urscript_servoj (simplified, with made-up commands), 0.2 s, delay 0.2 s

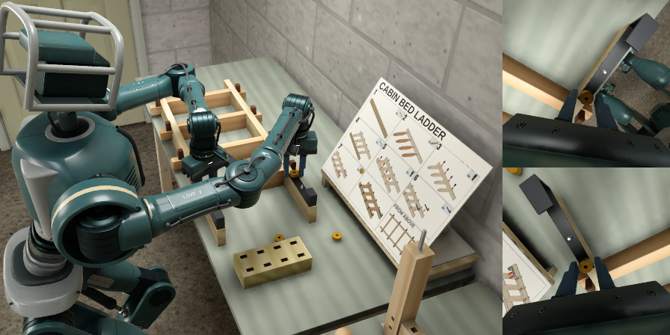R joints 86 -6 -74 42 75 -98 153, 576 27 78, 1 0 -100, -96 28 -1, 30. L joints 88 22 -83 120 91 -96 -152, 324 29 80, 0 0 -100, -94 -34 0, 32. Torso joints 268. Base. Camera 66 -1011 964, 28 75 -60, 94 -35 0
right: servoj([1.5067, -0.1130, -1.2885, 0.7263, 1.3029, -1.7118, 2.6671])
right: rq_move(184)
left: servoj([1.5358, 0.3839, -1.4527, 2.0908, 1.5967, -1.6790, -2.6587])
left: rq_move(181)
set_torso([0.268])
set_base([0.000, 0.000, 0.0000])

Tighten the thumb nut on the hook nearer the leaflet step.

right: servoj([1.5023, -0.1072, -1.3040, 0.7305, 1.3147, -1.6957, 1.9596])
right: rq_move(166)
left: servoj([1.5418, 0.3866, -1.4759, 2.0918, 1.5910, -1.6578, -1.9556])
left: rq_move(165)
set_torso([0.273])
set_base([0.000, 0.000, 0.0004])
